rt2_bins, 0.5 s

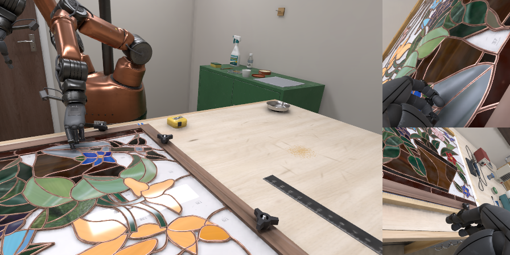R 534 -58 184, 0 0 -100, 100 0 0, 81, tips 13 -10 103, 18 89 104, 3 90 105, -11 90 102. L 603 226 4, 0 -1 -100, -84 -55 0, 26, tips 13 -13 91, 13 -66 92, 5 -37 62, -9 -34 55. Camera 1188 677 351, -91 -18 -38, -22 97 6

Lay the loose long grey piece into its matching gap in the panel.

0 128 128 128 128 128 128 0 128 128 128 128 128 128 128 128 128 128 128 128 107 157 132 122 138 127 173 128 128 128 128 128 128 128 128 128 128 128 128
